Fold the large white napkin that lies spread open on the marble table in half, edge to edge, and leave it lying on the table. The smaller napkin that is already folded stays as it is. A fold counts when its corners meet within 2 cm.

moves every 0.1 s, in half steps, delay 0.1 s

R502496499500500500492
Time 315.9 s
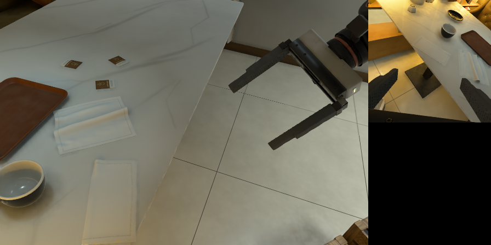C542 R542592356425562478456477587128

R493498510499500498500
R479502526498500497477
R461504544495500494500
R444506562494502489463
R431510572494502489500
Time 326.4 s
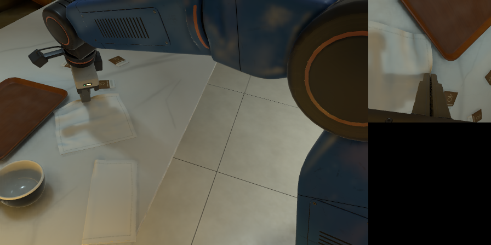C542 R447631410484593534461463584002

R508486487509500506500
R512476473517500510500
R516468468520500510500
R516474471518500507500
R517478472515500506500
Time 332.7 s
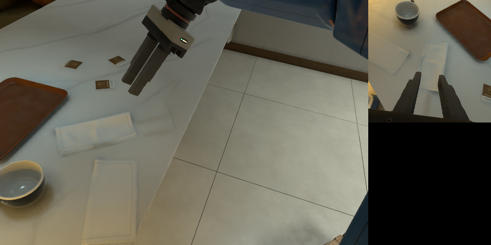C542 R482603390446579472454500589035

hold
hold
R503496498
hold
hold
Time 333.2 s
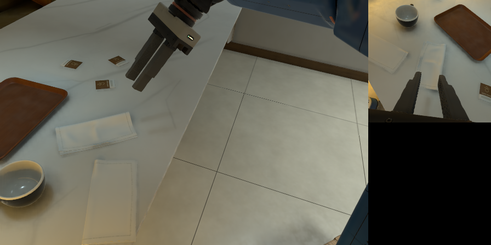C542 R483602391445579472454499589035

hold
hold
hold
hold
hold
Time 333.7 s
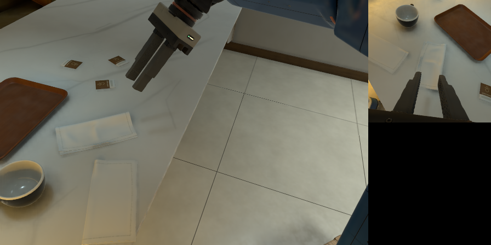C542 R483602391445579472454500589035

done
